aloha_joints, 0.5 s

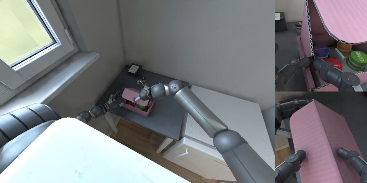R joints 49 4 -63 85 -59 -35 148, 506 219 188, 19 60 -77, 97 -24 5, 53, tips 0 -36 145, 23 102 129, 0 35 147, -23 102 129. L joints -28 26 10 100 -25 9 109, 494 325 94, 89 -37 -28, -38 -92 -1, 4, tips 0 -4 141, 23 -78 145, 0 -26 146, -23 -82 144. Torso joints 914. Base. Head 26 52. Camera 123 35 783, 55 27 -79, 44 -90 0
[-0.483, 0.462, 0.175, 1.738, -0.428, 0.162, 1.903, 0.03, 0.000, -0.004, 0.141, 0.023, -0.078, 0.145, 0.000, -0.026, 0.146, -0.023, -0.082, 0.144, 0.857, 0.070, -1.106, 1.481, -1.024, -0.607, 2.589, 0.42, 0.000, -0.036, 0.145, 0.023, 0.102, 0.129, 0.000, 0.035, 0.147, -0.023, 0.102, 0.129, 0.914, 0.000, 0.000, 0.000, 0.454, 0.909]

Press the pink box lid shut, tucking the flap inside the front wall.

[-0.596, 0.525, 0.295, 1.742, -0.468, 0.275, 1.955, 0.33, 0.000, 0.024, 0.145, 0.023, -0.096, 0.134, 0.000, -0.040, 0.147, -0.023, -0.098, 0.132, 0.825, 0.094, -1.171, 1.472, -0.886, -0.623, 2.502, 0.42, 0.000, -0.036, 0.145, 0.023, 0.102, 0.130, 0.000, 0.034, 0.147, -0.023, 0.102, 0.130, 0.914, 0.000, 0.000, 0.000, 0.453, 0.908]
